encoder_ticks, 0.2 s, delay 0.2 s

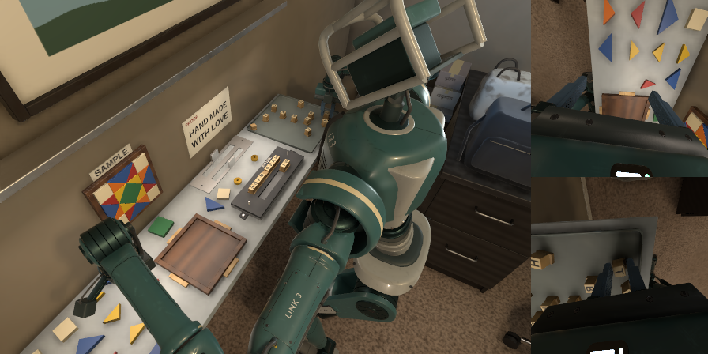R joints 113 101 -124 115 -99 81 96, 308 -475 27, 0 -1 -100, -98 -18 0, 26. L joints 97 95 -85 109 -87 101 -84, 335 484 164, 1 0 -100, 99 -16 1, 110. Torso joints 334. Base. Camera -19 585 802, 35 -59 -73, -87 -50 -1
3329,3192,640,3355,922,2972,3141,26,3151,3125,1082,3290,1061,3198,1087,110,334,0,0,2048

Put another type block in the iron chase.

3329,3193,640,3355,922,2973,3141,7,3151,3125,1082,3290,1061,3198,1087,110,334,0,0,2048
